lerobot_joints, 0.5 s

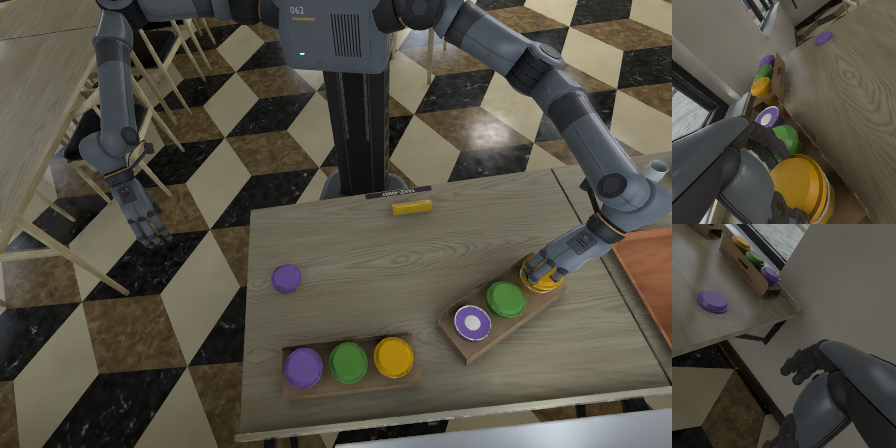R joints 75 85 -95 95 121 -31 -32, 601 -360 147, 0 1 -100, 77 64 0, 88, tips 17 -6 124, 28 99 124, 6 99 125, -17 99 121. L joints 18 67 -6 62 101 -77 -70, 522 572 117, 1 -1 -100, -67 75 -2, 58, tips 17 -10 124, 27 -84 125, 6 -84 125, -13 -41 61. Torso joints 662. Base. Camera 956 296 881, -50 -23 -83, -25 96 -11
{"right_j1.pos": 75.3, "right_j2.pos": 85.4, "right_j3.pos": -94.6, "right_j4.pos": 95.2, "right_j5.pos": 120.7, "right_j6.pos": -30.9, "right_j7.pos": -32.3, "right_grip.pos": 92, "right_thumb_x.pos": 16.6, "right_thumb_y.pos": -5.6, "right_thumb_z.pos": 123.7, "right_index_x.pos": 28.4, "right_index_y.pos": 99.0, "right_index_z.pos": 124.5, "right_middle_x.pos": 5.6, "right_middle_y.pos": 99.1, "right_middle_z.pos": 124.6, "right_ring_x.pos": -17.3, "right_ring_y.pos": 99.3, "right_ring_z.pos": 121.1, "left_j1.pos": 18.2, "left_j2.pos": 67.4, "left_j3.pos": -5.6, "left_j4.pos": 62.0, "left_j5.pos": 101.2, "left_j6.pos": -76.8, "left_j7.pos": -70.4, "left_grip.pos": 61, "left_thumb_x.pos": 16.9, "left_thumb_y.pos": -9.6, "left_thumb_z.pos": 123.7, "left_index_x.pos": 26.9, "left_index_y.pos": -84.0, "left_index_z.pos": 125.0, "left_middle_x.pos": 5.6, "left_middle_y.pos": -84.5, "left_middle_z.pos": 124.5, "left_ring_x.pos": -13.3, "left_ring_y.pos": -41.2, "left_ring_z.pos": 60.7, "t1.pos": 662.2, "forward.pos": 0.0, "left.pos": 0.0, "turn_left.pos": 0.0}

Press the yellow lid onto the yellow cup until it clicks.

{"right_j1.pos": 75.3, "right_j2.pos": 85.4, "right_j3.pos": -94.6, "right_j4.pos": 95.2, "right_j5.pos": 120.7, "right_j6.pos": -30.9, "right_j7.pos": -32.3, "right_grip.pos": 92, "right_thumb_x.pos": 16.8, "right_thumb_y.pos": -5.6, "right_thumb_z.pos": 123.6, "right_index_x.pos": 28.0, "right_index_y.pos": 99.1, "right_index_z.pos": 124.4, "right_middle_x.pos": 5.6, "right_middle_y.pos": 99.6, "right_middle_z.pos": 125.1, "right_ring_x.pos": -17.4, "right_ring_y.pos": 99.1, "right_ring_z.pos": 121.2, "left_j1.pos": 19.1, "left_j2.pos": 65.5, "left_j3.pos": -6.5, "left_j4.pos": 59.4, "left_j5.pos": 100.1, "left_j6.pos": -76.0, "left_j7.pos": -72.4, "left_grip.pos": 45, "left_thumb_x.pos": 17.6, "left_thumb_y.pos": -16.4, "left_thumb_z.pos": 123.6, "left_index_x.pos": 27.0, "left_index_y.pos": -80.8, "left_index_z.pos": 124.9, "left_middle_x.pos": 5.6, "left_middle_y.pos": -80.7, "left_middle_z.pos": 124.7, "left_ring_x.pos": -13.2, "left_ring_y.pos": -41.2, "left_ring_z.pos": 60.6, "t1.pos": 662.2, "forward.pos": 0.0, "left.pos": 0.0, "turn_left.pos": 0.0}
